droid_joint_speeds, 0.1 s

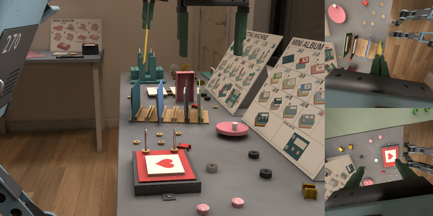R joints 128 45 -90 99 -80 97 -41, 509 -234 280, 0 0 -100, -99 -11 0, 90. L joints 151 47 -112 115 -59 84 148, 413 201 303, -10 -8 -99, -99 7 10, 2. Torso joints 416. Base. Camera 374 -842 348, 8 96 -27, 100 -8 0

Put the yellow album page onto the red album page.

[0.01, -0.20, 0.11, 0.25, 0.07, 0.01, -0.14, 0.18, -0.40, -0.16, 0.05, -0.56, 0.67, -0.04, 0.10, 1.00, -0.001, 0.000, 0.000, 0.00]
